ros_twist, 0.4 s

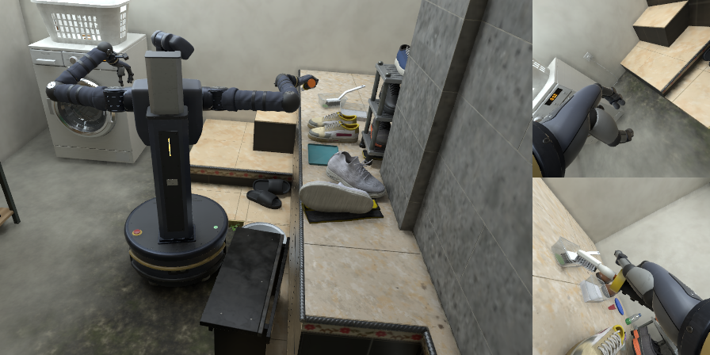R 320 -763 845, -3 -73 -68, 55 -59 60, 0, tips 66 96 78, 21 45 89, 5 40 84, -11 39 79, -29 45 71. L 489 241 836, 0 0 -100, -87 49 0, 50, tips 15 -14 124, 23 -79 125, 6 -79 125, -10 -40 66, -22 -39 60. Base. Camera -1679 -91 1564, 83 -18 -53, -18 -98 6

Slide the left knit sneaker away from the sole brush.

right_twist: {linear: {x: 0.105, y: 0.244, z: -0.005}, angular: {x: 0.26, y: -0.08, z: 0.37}}
right_gripper: {position: 0.000}
right_thumb: {thumb_x: 0.000, thumb_y: 0.000, thumb_z: 0.000}
right_index: {index_x: 0.000, index_y: 0.000, index_z: 0.000}
right_middle: {middle_x: 0.000, middle_y: 0.000, middle_z: 0.000}
right_ring: {ring_x: 0.000, ring_y: 0.000, ring_z: 0.000}
right_little: {little_x: 0.000, little_y: 0.000, little_z: 0.000}
left_twist: {linear: {x: 0.000, y: 0.000, z: 0.000}, angular: {x: 0.00, y: 0.00, z: 0.00}}
left_gripper: {position: 0.050}
left_thumb: {thumb_x: 0.000, thumb_y: 0.000, thumb_z: 0.000}
left_index: {index_x: 0.000, index_y: 0.000, index_z: 0.000}
left_middle: {middle_x: 0.000, middle_y: 0.000, middle_z: 0.000}
left_ring: {ring_x: 0.000, ring_y: 0.000, ring_z: 0.000}
left_little: {little_x: 0.000, little_y: 0.000, little_z: 0.000}
cmd_vel: {linear: {x: 0.000, y: 0.000}, angular: {z: 0.000}}
